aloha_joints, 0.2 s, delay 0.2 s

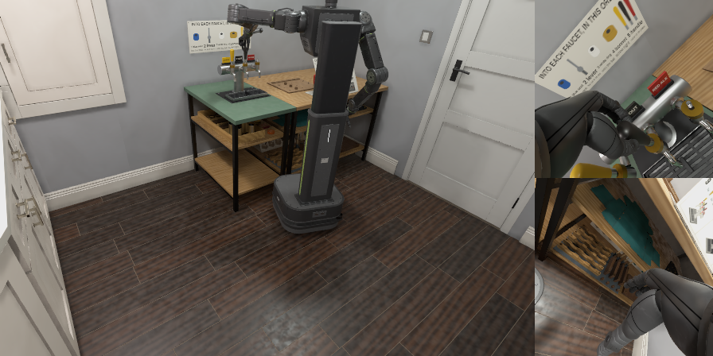R joints -40 13 0 84 0 -12 -1, 164 -299 660, -7 -18 -98, 99 13 -10, 81, tips 13 -10 103, 18 89 104, 3 90 105, -11 90 102, -24 88 86. L joints 98 65 -110 102 56 -58 68, 567 346 1085, -1 0 -100, -96 -29 1, 23, tips 13 -20 105, 20 -54 105, 5 -55 105, -8 -34 55, -17 -33 49. Torso joints 862. Base. Camera -1662 829 1515, 80 -25 -55, -27 -96 5
[1.703, 1.126, -1.926, 1.779, 0.969, -1.008, 1.186, 0.28, 0.013, -0.020, 0.105, 0.020, -0.054, 0.105, 0.005, -0.055, 0.105, -0.008, -0.034, 0.055, -0.017, -0.033, 0.049, -0.697, 0.225, 0.000, 1.460, 0.008, -0.202, -0.014, 1.00, 0.013, -0.010, 0.103, 0.018, 0.089, 0.104, 0.003, 0.090, 0.105, -0.011, 0.090, 0.102, -0.024, 0.088, 0.086, 0.862, 0.000, 0.000, 0.000]

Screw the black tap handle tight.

[1.648, 1.166, -1.864, 1.520, 1.848, -0.737, -0.393, 0.08, 0.015, -0.044, 0.097, 0.018, -0.042, 0.101, 0.004, -0.046, 0.102, -0.008, -0.034, 0.051, -0.017, -0.033, 0.046, -0.697, 0.225, 0.000, 1.462, 0.007, -0.204, -0.014, 1.00, 0.013, -0.010, 0.103, 0.018, 0.089, 0.104, 0.003, 0.090, 0.105, -0.011, 0.090, 0.102, -0.024, 0.088, 0.086, 0.862, 0.000, 0.000, 0.000]
